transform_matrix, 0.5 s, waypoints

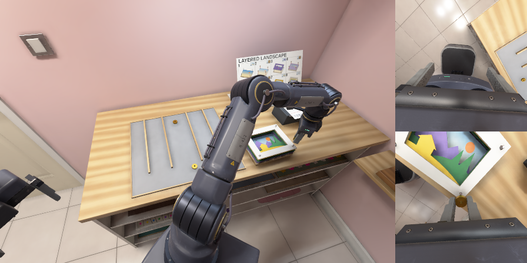R -179 -698 112, 0 0 -100, -4 -100 0, 23. L 376 -12 292, 0 0 -100, 0 -100 0, 110. Base. Head -64 48. Camera 5 -74 692, 29 -61 -74, -90 -43 0
right matrix: 0.999 -0.045 0.002 -0.179 -0.045 -0.999 0.005 -0.698 0.002 -0.005 -1.000 0.112; gripper: 0.023
left matrix: 1.000 0.000 -0.001 0.376 0.000 -1.000 0.002 -0.012 -0.001 -0.002 -1.000 0.292; gripper: 0.110
base: 0.000 0.000 0.000
head: -1.126 0.833

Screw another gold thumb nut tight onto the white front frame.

right matrix: 0.999 -0.046 0.002 -0.181 -0.046 -0.999 0.004 -0.697 0.002 -0.004 -1.000 0.084; gripper: 0.000
left matrix: 1.000 0.000 0.000 0.377 0.000 -1.000 0.002 -0.012 0.000 -0.002 -1.000 0.292
head: -1.123 0.834
